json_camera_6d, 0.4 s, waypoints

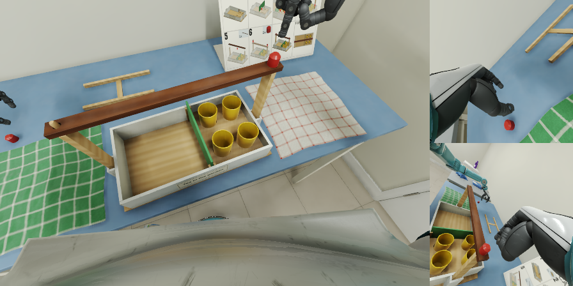R 128 -206 308, -34 45 83, -91 -38 -17, 0, tips 21 44 81, 18 48 125, 6 43 74. L -620 -91 505, 0 42 91, 24 88 -41, 29, tips 15 -16 124, 15 -77 126, 7 -44 74. Base. Camera 493, 0 -47 -88
{"right": {"position": [0.128, -0.206, 0.308], "rotation": [-0.234, 0.810, -0.538, -0.910, -0.377, -0.171], "gripper": 0.000, "thumb": [0.021, 0.044, 0.081], "index": [0.018, 0.048, 0.125], "middle": [0.006, 0.043, 0.074]}, "left": {"position": [-0.620, -0.091, 0.505], "rotation": [0.972, -0.215, 0.097, 0.236, 0.882, -0.409], "gripper": 0.029, "thumb": [0.015, -0.016, 0.124], "index": [0.015, -0.077, 0.126], "middle": [0.007, -0.044, 0.074]}, "base": [0.000, 0.000, 0.000]}

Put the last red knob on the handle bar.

{"right": {"position": [0.128, -0.206, 0.308], "rotation": [-0.234, 0.810, -0.538, -0.911, -0.376, -0.170], "gripper": 0.000, "thumb": [0.021, 0.044, 0.081], "index": [0.017, 0.047, 0.125], "middle": [0.006, 0.043, 0.074]}, "left": {"position": [-0.668, -0.042, 0.508], "rotation": [0.937, -0.308, 0.163, 0.348, 0.827, -0.442], "gripper": 0.029, "thumb": [0.015, -0.016, 0.124], "index": [0.015, -0.078, 0.126], "middle": [0.007, -0.044, 0.074]}, "base": [0.000, 0.000, 0.000]}
